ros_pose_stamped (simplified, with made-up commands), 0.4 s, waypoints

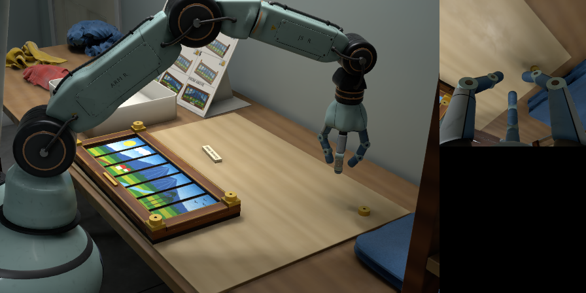R 544 -235 920, -1 2 -100, 18 -98 -2, 38, tips 0 -27 147, 23 13 146, -24 13 147. Base. Camera -397 -1140 1561, 51 75 -43, 83 -55 2
pose: {position: {x: 0.5440, y: -0.2348, z: 0.9195}, orientation: {x: -0.996, y: -0.090, z: 0.005, w: 0.009}}
gripper: {position: 0.0384}
thumb: {thumb_x: 0.0000, thumb_y: -0.0270, thumb_z: 0.1469}
index: {index_x: 0.0234, index_y: 0.0133, index_z: 0.1461}
middle: {middle_x: -0.0242, middle_y: 0.0135, middle_z: 0.1465}
base: {forward: 0.0000, left: 0.0000, turn_left: 0.000}

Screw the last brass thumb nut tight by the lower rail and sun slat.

pose: {position: {x: 0.5688, y: -0.2941, z: 0.8816}, orientation: {x: -0.997, y: -0.075, z: 0.003, w: 0.006}}
gripper: {position: 0.0383}
thumb: {thumb_x: 0.0000, thumb_y: -0.0269, thumb_z: 0.1469}
index: {index_x: 0.0233, index_y: 0.0132, index_z: 0.1461}
middle: {middle_x: -0.0243, middle_y: 0.0134, middle_z: 0.1465}
base: {forward: 0.0000, left: 0.0001, turn_left: 0.000}
